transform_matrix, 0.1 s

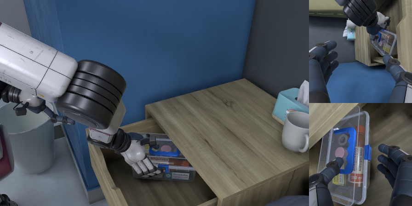R 689 -205 122, 70 -1 -71, -38 -85 -37, 69, tips 0 -44 145, 23 43 147, 0 43 147, -23 43 147. L 474 -68 307, 84 -49 -25, -22 12 -97, 92, tips 0 55 145, 23 -54 147, 0 -54 147, -23 -54 147. Camera 375 -835 807, 37 75 -55, 90 -44 0
right matrix: 0.601 -0.381 0.703 0.689 -0.531 -0.848 -0.006 -0.205 0.598 -0.370 -0.711 0.122; gripper: 0.069; thumb: 0.000 -0.044 0.145; index: 0.023 0.043 0.147; middle: 0.000 0.043 0.147; ring: -0.023 0.043 0.147
left matrix: -0.504 -0.216 0.836 0.474 -0.864 0.124 -0.489 -0.068 0.002 -0.968 -0.249 0.307; gripper: 0.092; thumb: 0.000 0.055 0.145; index: 0.023 -0.054 0.147; middle: 0.000 -0.054 0.147; ring: -0.023 -0.054 0.147

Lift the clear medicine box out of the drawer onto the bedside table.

right matrix: 0.601 -0.381 0.703 0.687 -0.531 -0.847 -0.006 -0.206 0.598 -0.370 -0.711 0.118; thumb: 0.000 -0.045 0.145; index: 0.023 0.042 0.147; middle: 0.000 0.042 0.147; ring: -0.023 0.042 0.147
left matrix: -0.504 -0.216 0.836 0.474 -0.863 0.124 -0.489 -0.068 0.002 -0.969 -0.249 0.307; thumb: 0.000 0.056 0.145
